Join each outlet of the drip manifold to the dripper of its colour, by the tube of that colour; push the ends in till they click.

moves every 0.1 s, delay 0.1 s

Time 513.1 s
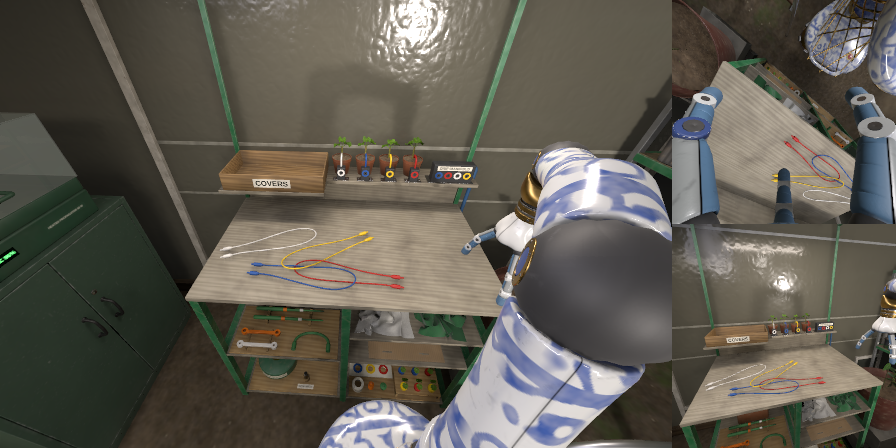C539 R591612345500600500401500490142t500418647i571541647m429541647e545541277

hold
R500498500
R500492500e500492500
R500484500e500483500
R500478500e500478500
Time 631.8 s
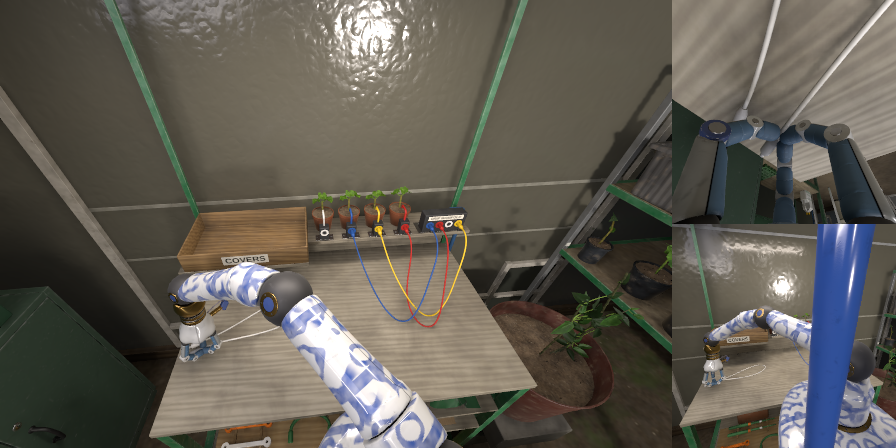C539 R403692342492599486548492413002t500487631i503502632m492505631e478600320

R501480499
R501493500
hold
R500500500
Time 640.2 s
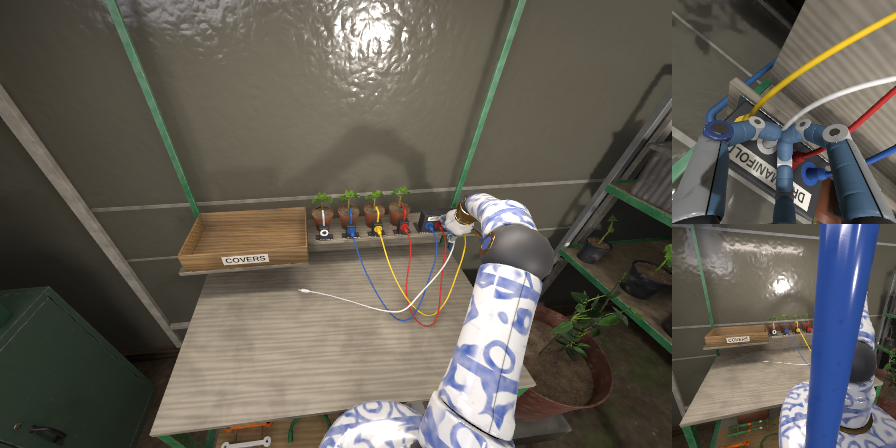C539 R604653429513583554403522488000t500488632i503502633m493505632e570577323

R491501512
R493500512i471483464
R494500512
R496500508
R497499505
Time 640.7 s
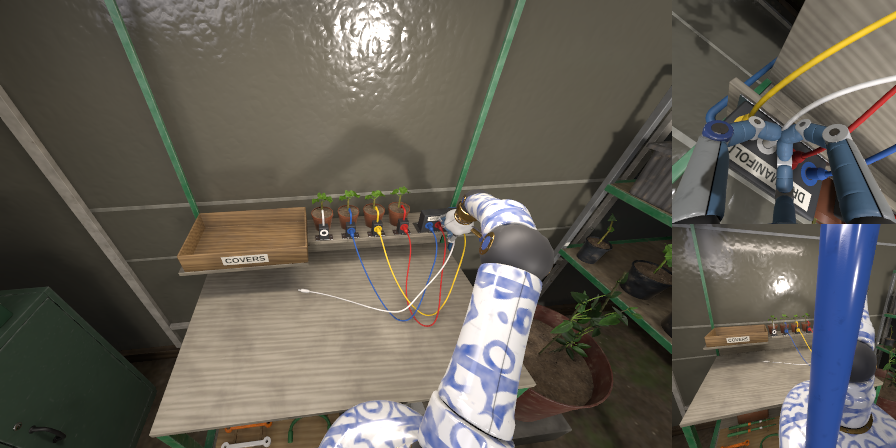C539 R604653429513583554403522488000t500488632i503502633m493505632e570576322

R498499501
R498499499
R498499499
R498499499
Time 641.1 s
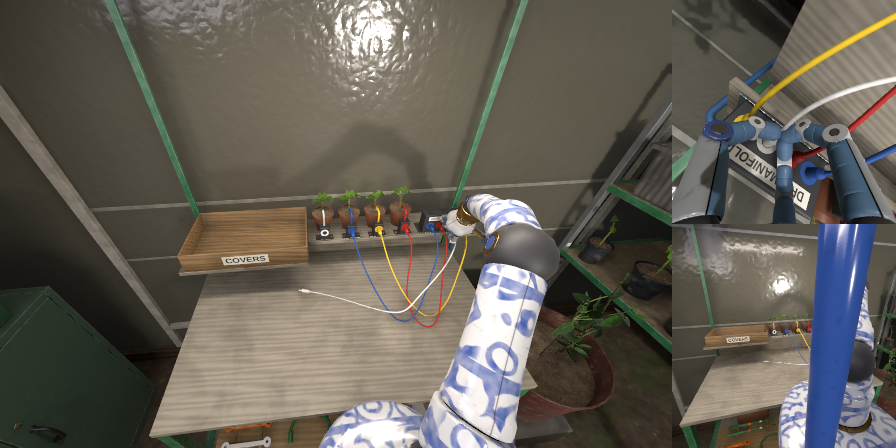C539 R604653427512583554403522488000t500489633i502500632m493503632e571575320

Ri472485465
hold
Rt500523479
Rt500522480i473485466m526486470
R500499500t500514488i482490478m518491480
R500499501t500498497i503503495m500501495
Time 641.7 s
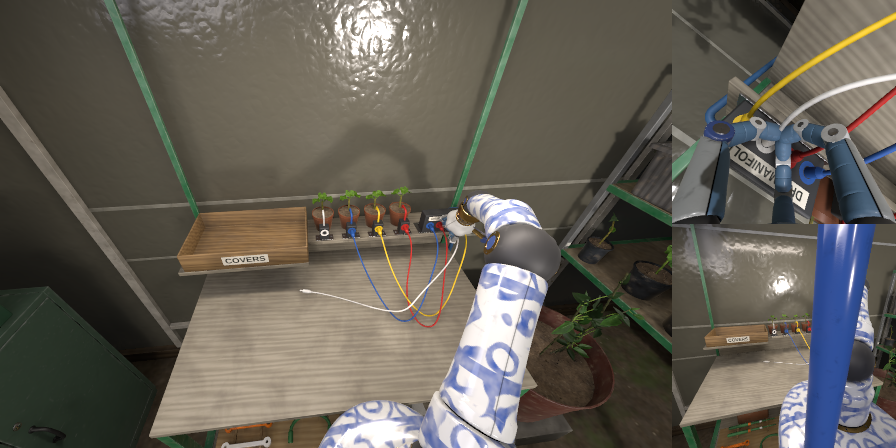C539 R604653427512583554403522488000t500489633i502500632m493503632e571575320

Rt500485500i520513500m485510500
R500498499t500481502i524514501m483510502
R500497496t500482503i525513502m485509503
R501499494t500493500i511505501
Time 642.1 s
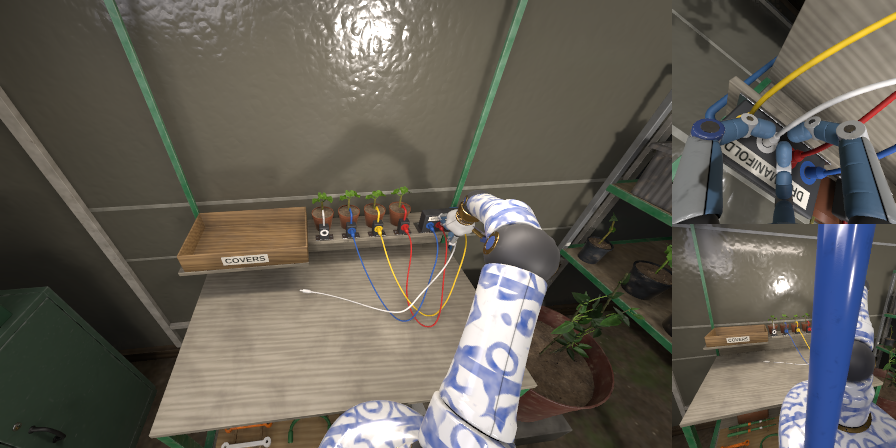C539 R604652427512583554403522488031t500474633i519511632m480511632e571575319

R501497490t500500499i502501500m497502500
R502493487
R502489484
R502486482t500501500
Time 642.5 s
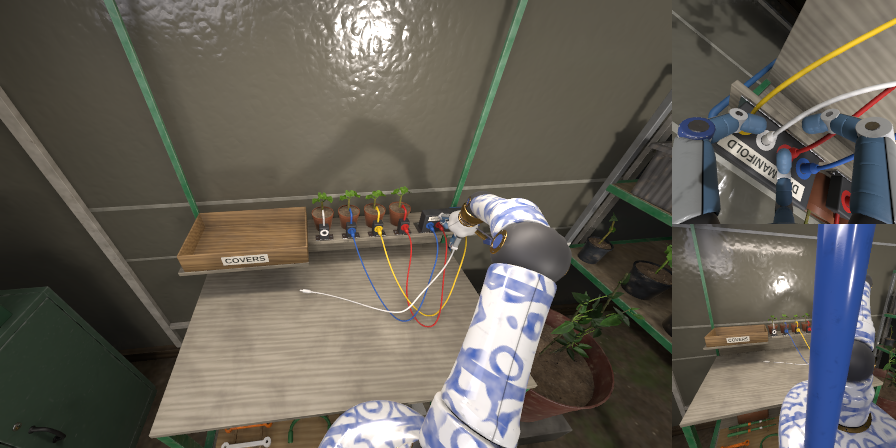C539 R605650422512583554403522488041t500471633i525514632m475514632e571570315

R502488475
R501492468499499501500
R498494458499499502500e499476469
R493494449499498504500e498473462
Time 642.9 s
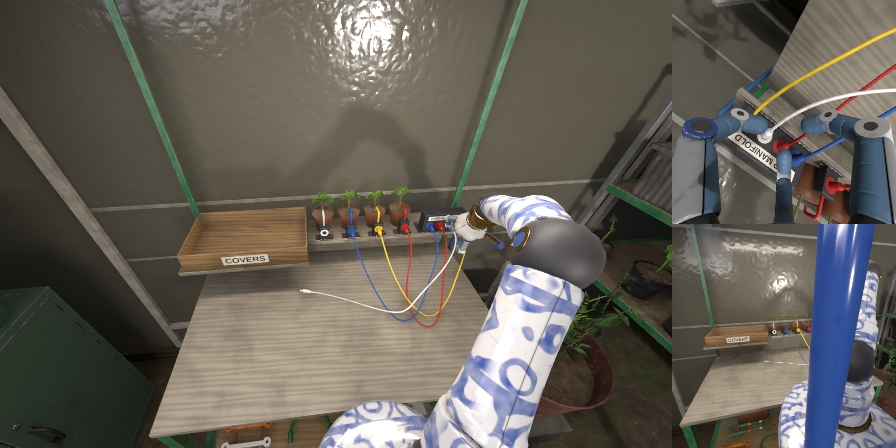C539 R605646410511583554403522487041t500472633i525514632m475514632e571560304

R485494445499496505500
R477496445498496505500
R467499448498496505500
R460501453498495506500
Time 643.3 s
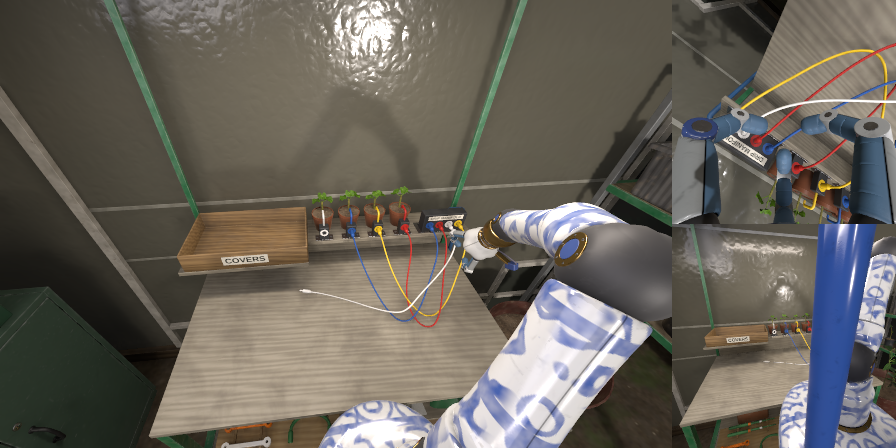C539 R597644387504584554403516482041t500472633i525514632m475514632e567549285

R455504460498494507500
R450506466497494507500
R445508472497494507500
R443510477497494507500
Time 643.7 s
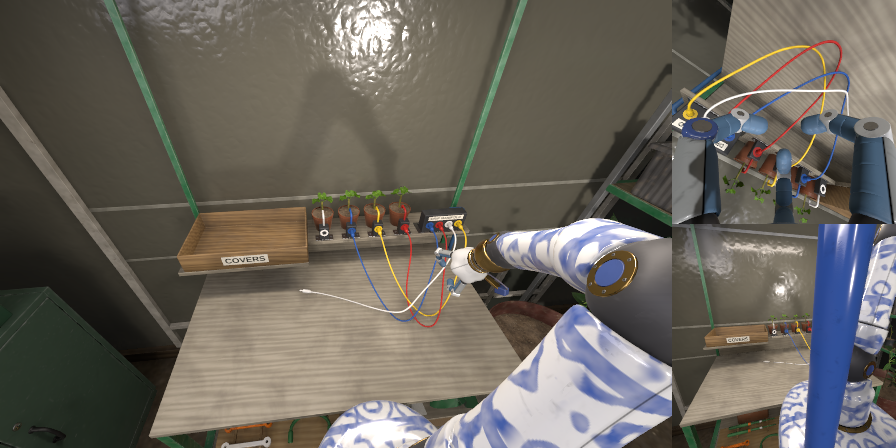C539 R576645370493585552404508475041t500472633i525514632m475514632e560543275

R443511482498494507500
R442512486498494507500
R441514490497494507500
R441515494497494507500
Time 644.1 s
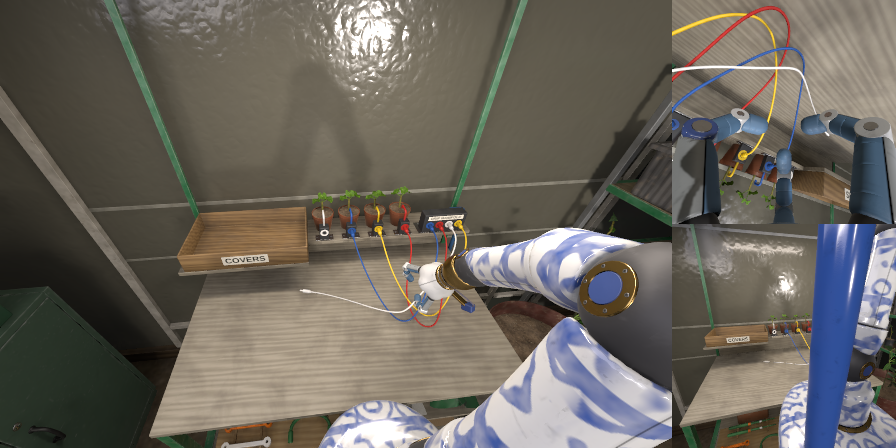C539 R551651363481586548406498467041t500472633i525514632m475514632e556542274

R441516498497494507500
R441517501497494507500
R442519504497494506500
R444521508498495506500
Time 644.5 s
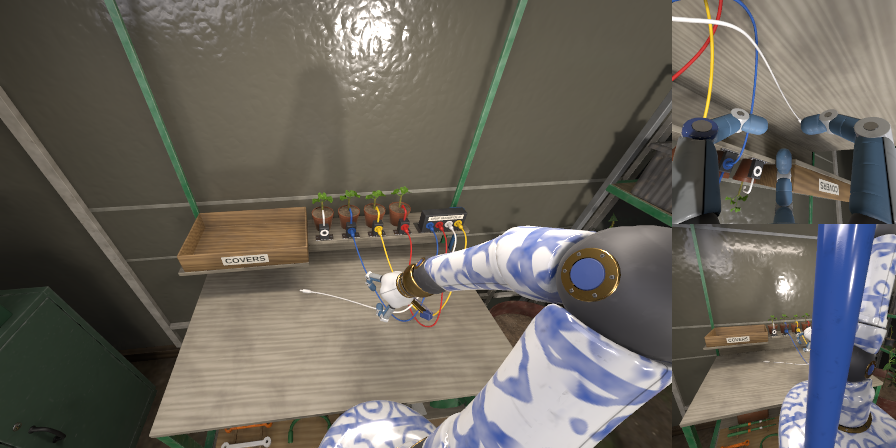C539 R524658362469585542410487459041t500472633i525514632m475514632e558545285

R444523512498495506500
R447524515498495505500
R449526519498496504500
R452529523498497504500
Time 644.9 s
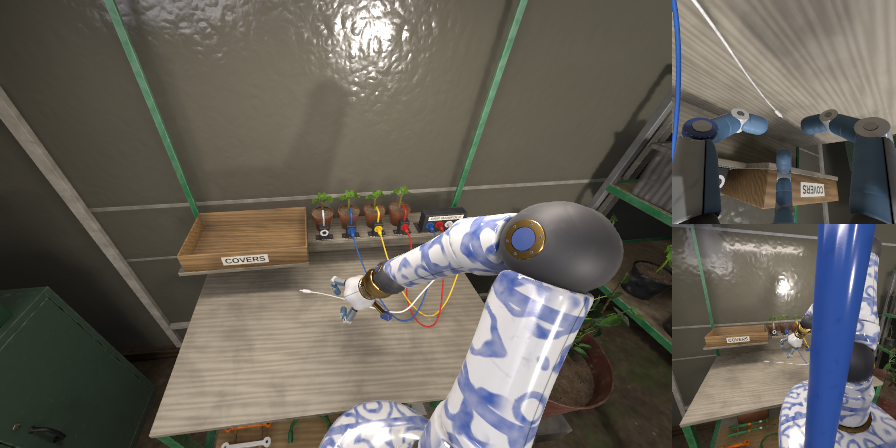C539 R500669367460584536414479453041t500472633i525514632m475514632e554554306

R457531529498497504500
R465532532499497503500
R475529530
R485524527
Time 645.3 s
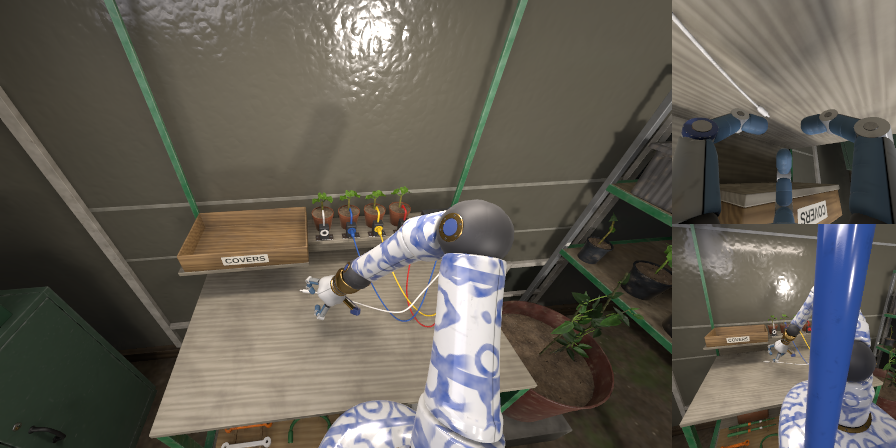C539 R483683379454583531418473450041t500472633i525514632m475514632e546569324

R493516521
R498510515
R500505508
hold
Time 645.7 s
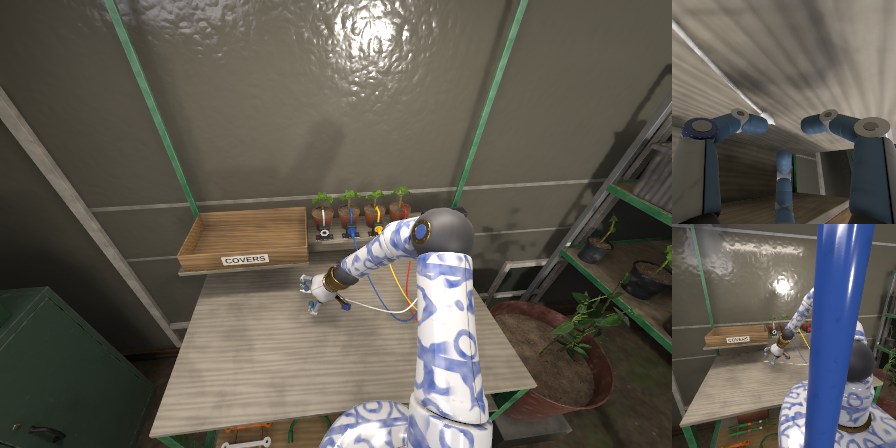C539 R479690387454583532418473450041t500472633i525514632m475514632e543575330

hold
hold
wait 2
R497499504500499501500
R494499508
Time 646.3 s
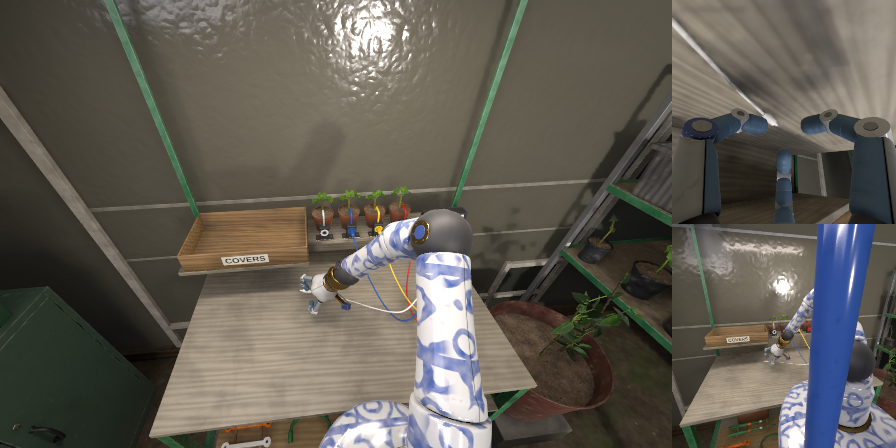C539 R479690388454583532417474450041t500472633i525514632m475514632e544575330

R495500506500499500500
hold
hold
hold
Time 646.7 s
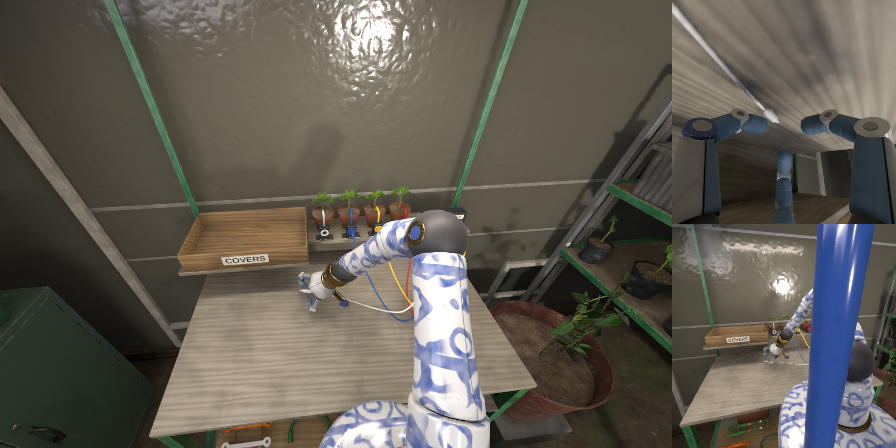C539 R478690390453583532418473449041t500472633i525514632m475514632e542576331

R499509504502500500500t500503500i498499500m502499500
R498517510504500499500t500505500i496498500m504498500
R497516517504500499500
R497511522504500500500t500503500i496498500m504498500
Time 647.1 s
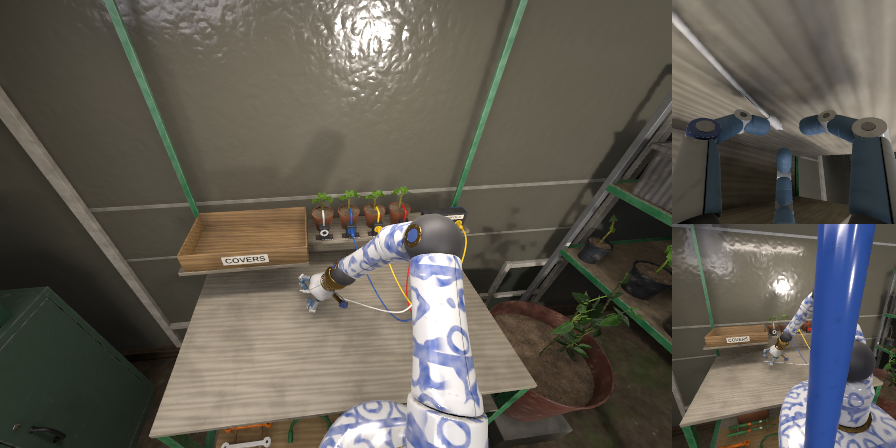C539 R477695394454582535418476448034t500476633i522513632m478513632e542581334

R497508521t500503500i496498500m504498500
R497508518501500500500m504498500
R498508511t500503500i496498500m504498500
R499508505t500503500i496498500m504498500
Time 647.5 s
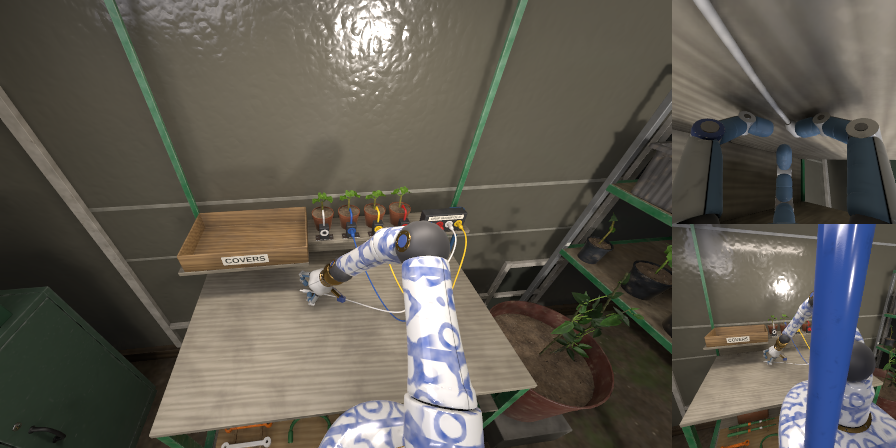C539 R476699402454581536418477447025t500479633i518511632m482510632e540587337

R500505502t500504500i496498501m504497501
R500504501t500504500i498497501m504497500
R499504501t500504500i498496501m504497500
R499505501t500504500i498496501m505497500
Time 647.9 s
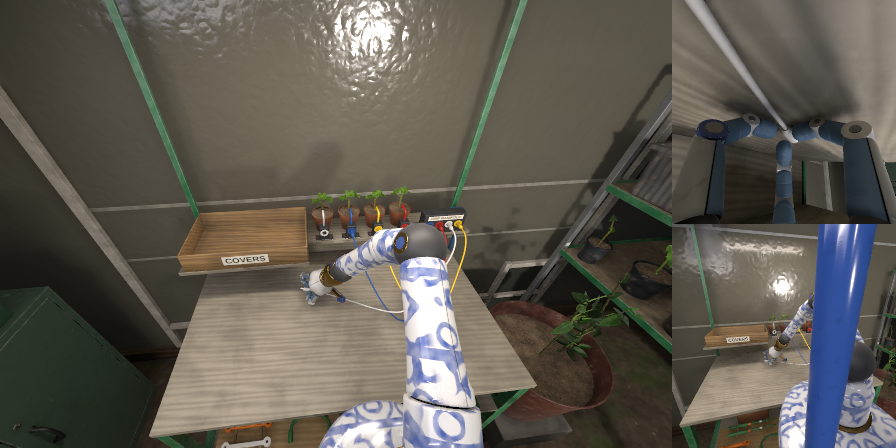C539 R476700402454581536418477447016t500484633i513510632m487507633e539588338

Rt500504500i498496501
R499506501t500505500i503498501m500501500
Rt500505500
Rt500505500i503498500
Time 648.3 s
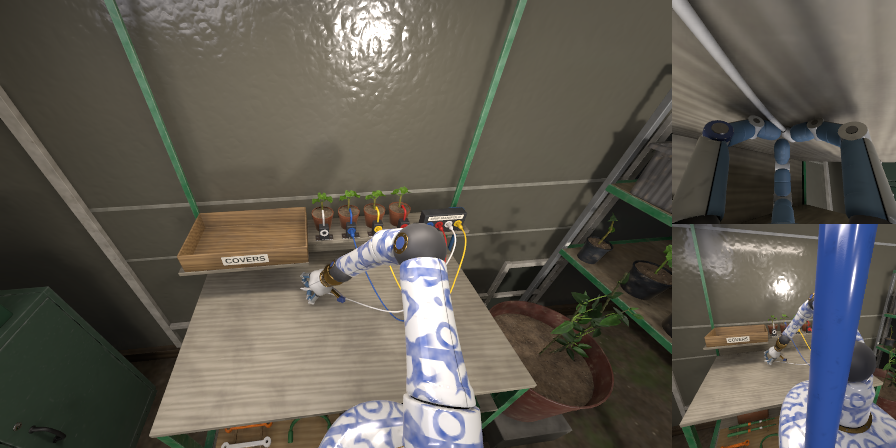C539 R476700403454581536418477448012t500489633i511511632m486506634e539589338

Rt500503497i498495498m507498496
R499505501t500502497i497494498m508497496
Rt500502497
hold
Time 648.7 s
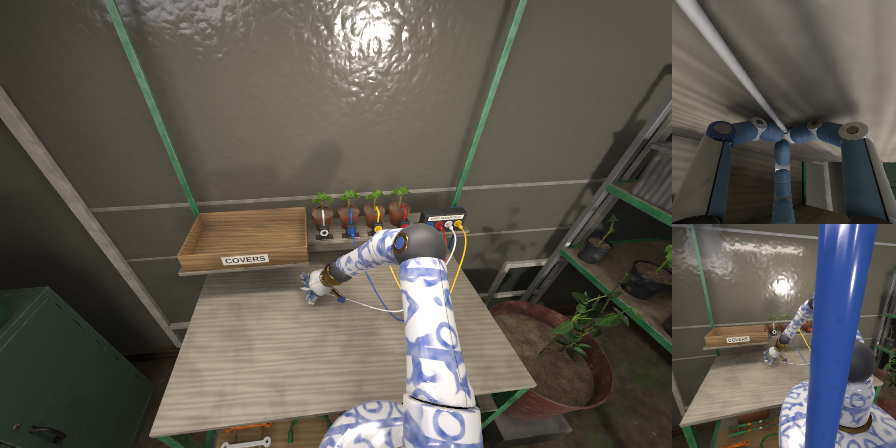C539 R476700403454581536418476447009t500490632i511510631m487504632e539589338

hold
hold
Rt500502499
R499505500
R499504497
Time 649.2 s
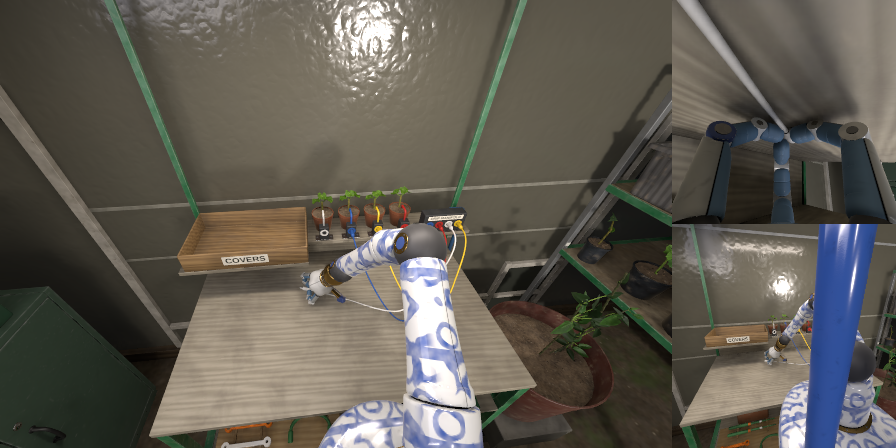C539 R476700402454581536418477448008t500491632i510510631m488503631e539589338

R500503493500500499500
R501503485497501496500
R502504478493503492500
R502503474489504488500t500502499
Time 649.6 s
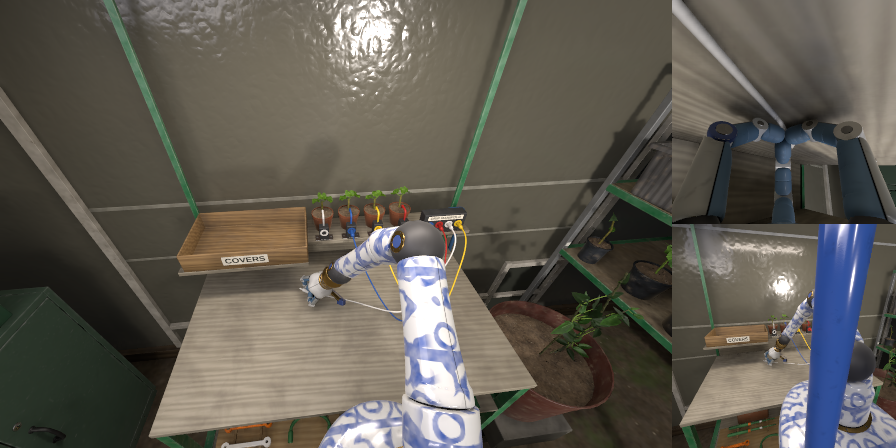C539 R477701397459585533416479450001t500492631i507505629m493504629e533584336

R503502471486505485500m502500501
R503501471485505483500t500502499i499499500m502499500
R502500474485503483500t500503499i498498500m503499500e436495476
R502500480487502485500t500503498i497498499m504498499
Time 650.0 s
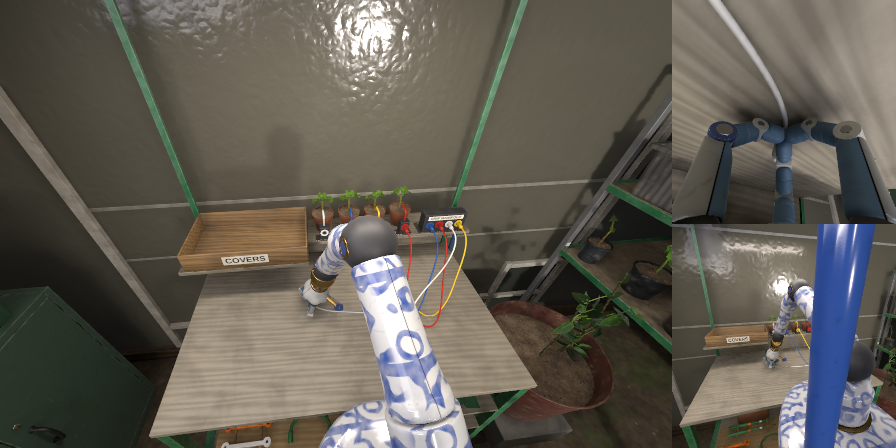C539 R478702384481597515410489458000t500493631i508505630m493504630e507577327

R502500486490502488500t500504498i496497498m505497498
R502497492495501493500t500505497i495497497m506497497
R500494496i494497496m506496496
R500490497499500499500t500503501i498499502m502499502
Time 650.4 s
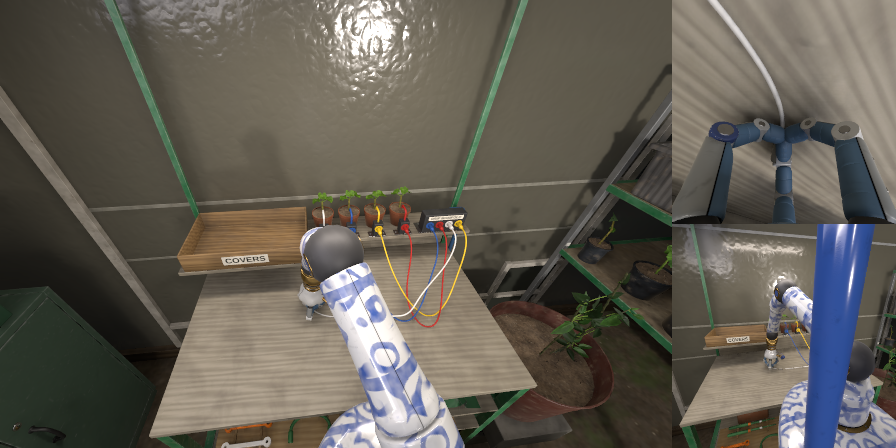C539 R479700380491599507408495460000t500493631i507504630m493503630e499577323

R500491498t500503501
R501495499t500504501i498498502m503499502
Rt500506499i496497500m505497500
Rt500504497i496497497m504498497
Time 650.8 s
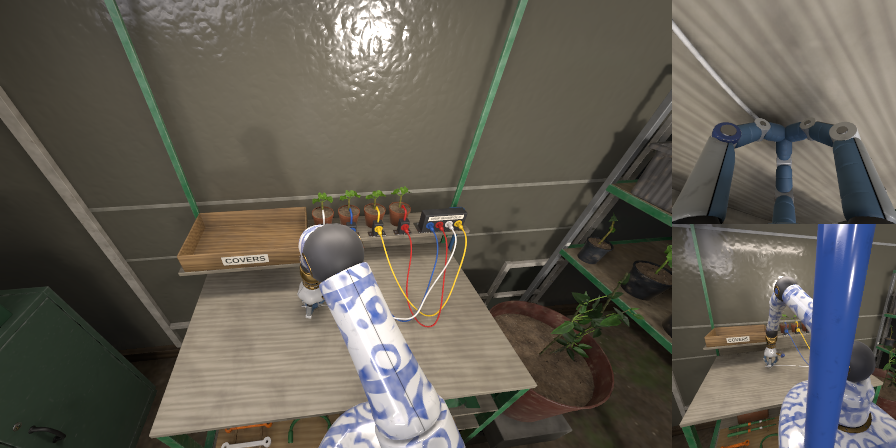C539 R479698379492599506408495460000t500494635i507505635m493504635e499576322

Ri496497497m504497497
hold
Ri495497497m505497497
hold
R500499500t500502497i497498497m503499497
R500498500t500493498i505502498m495503498
R500498500501499501500t500483499i514508499m486509499
R499497500501497501500t500480499i517510500m483511500
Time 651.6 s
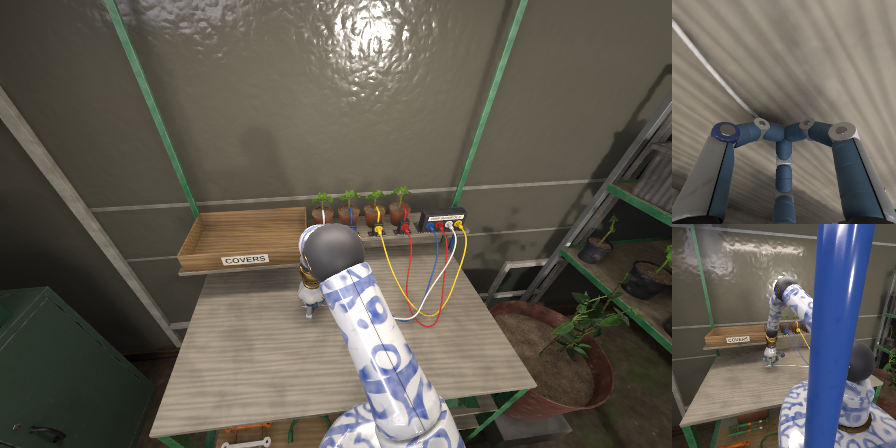C539 R479697379492599506408495460004t500490633i508505632m492505632e499575321

R499496501501496501500t500485500
R499495501501496502500m493504500
R499495501501495502500t500498500
R500495501502495502500
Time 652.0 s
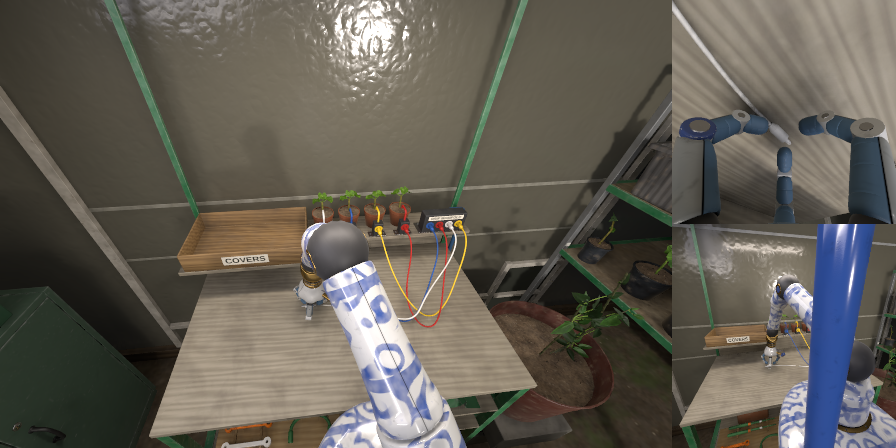C539 R479696380489599507411494455039t500472633i523514633m477514633e502574322

R499495501502496502500
R499495501501497501500
R499496500500498501500
R499497500
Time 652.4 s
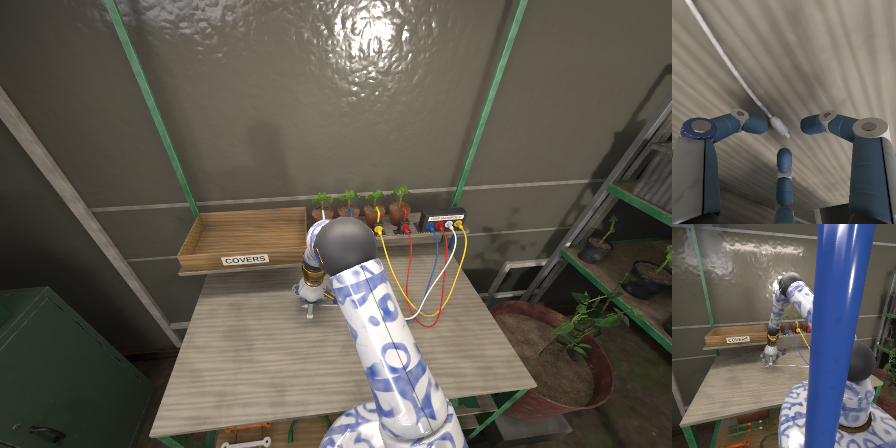C539 R478694380487599509414493450040t500472633i524514633m476514633e504572321

hold
hold
hold
hold
R505508506500496500500t500507500i495497500m504497500
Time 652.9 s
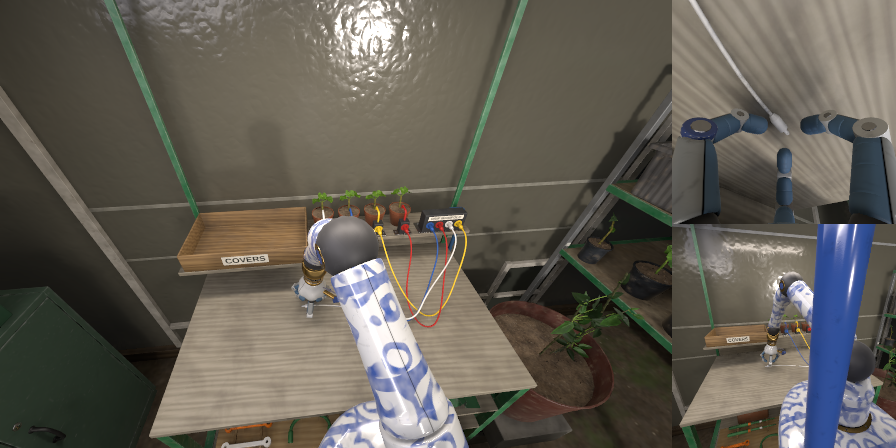C539 R478693380486599509414492449040t500472633i524514633m476514633e504572321

R509516512500494500500
R509518513500495500500m504497500
R505516510501496500500t500503500i495497500m504497500
R502510505t500502500i495497500m504498500
